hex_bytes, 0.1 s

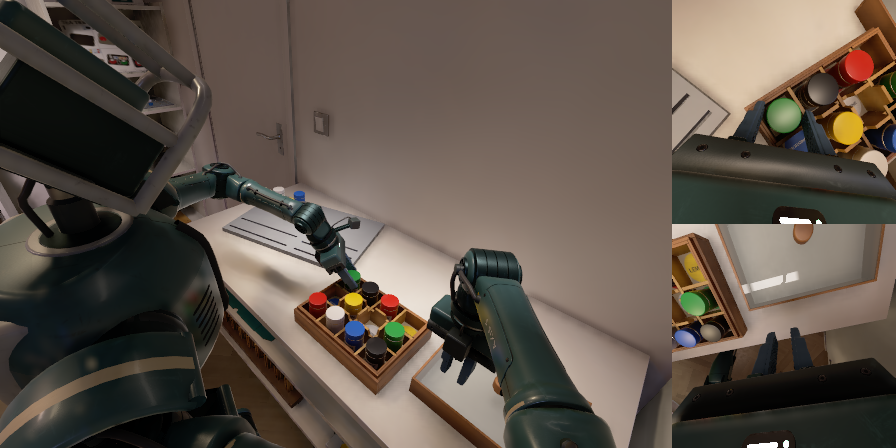R 207 488 332, 0 100 0, 70 0 -72, 20. L 54 580 666, 53 85 -1, -1 0 -100, 53. Base. Camera 1500, 1 53 85, 100 -2 0

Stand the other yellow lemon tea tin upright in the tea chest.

800800800800800800D2384880278C800800800857800800800
